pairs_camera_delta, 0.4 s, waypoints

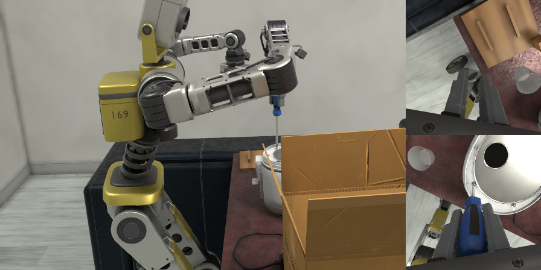R 219 -100 1735, 5 93 35, 59 25 -76, 24. L 122 -134 2088, 6 94 33, 71 19 -67, 15. Base. Camera 817, -7 -94 -33

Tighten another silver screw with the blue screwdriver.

R: position x=-3 y=+3 z=+6 rotation rx=-1.8 ry=+9.2 rz=+2.0 grip=-24 | L: position x=+0 y=+0 z=+0
